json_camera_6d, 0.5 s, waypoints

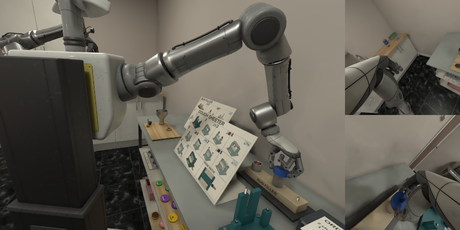R 432 216 616, -4 96 29, 65 25 -72, 45, tips 13 19 134, 26 80 135, 7 80 135, -11 47 60. L -540 -379 1065, -4 96 29, -7 28 -96, 104, tips 9 10 133, 25 -112 135, 7 -113 135, -11 -113 131. Base. Camera 491, 4 -96 -29
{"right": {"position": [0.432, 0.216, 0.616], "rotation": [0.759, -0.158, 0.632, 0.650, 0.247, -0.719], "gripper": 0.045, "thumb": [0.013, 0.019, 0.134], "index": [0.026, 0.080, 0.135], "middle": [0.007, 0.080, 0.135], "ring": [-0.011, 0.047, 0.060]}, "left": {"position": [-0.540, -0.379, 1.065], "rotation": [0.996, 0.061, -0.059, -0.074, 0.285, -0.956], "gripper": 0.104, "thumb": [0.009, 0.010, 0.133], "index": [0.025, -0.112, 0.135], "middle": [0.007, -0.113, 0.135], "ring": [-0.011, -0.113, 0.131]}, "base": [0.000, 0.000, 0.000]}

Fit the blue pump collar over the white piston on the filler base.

{"right": {"position": [0.432, 0.219, 0.616], "rotation": [0.871, -0.106, 0.480, 0.489, 0.272, -0.829], "gripper": 0.030, "thumb": [0.014, 0.037, 0.130], "index": [0.025, 0.071, 0.134], "middle": [0.007, 0.073, 0.133], "ring": [-0.011, 0.046, 0.061]}, "left": {"position": [-0.540, -0.378, 1.065], "rotation": [0.996, 0.061, -0.059, -0.074, 0.283, -0.956], "gripper": 0.104, "thumb": [0.009, 0.010, 0.133], "index": [0.025, -0.112, 0.135], "middle": [0.007, -0.113, 0.135], "ring": [-0.011, -0.113, 0.131]}, "base": [0.000, 0.000, 0.000]}
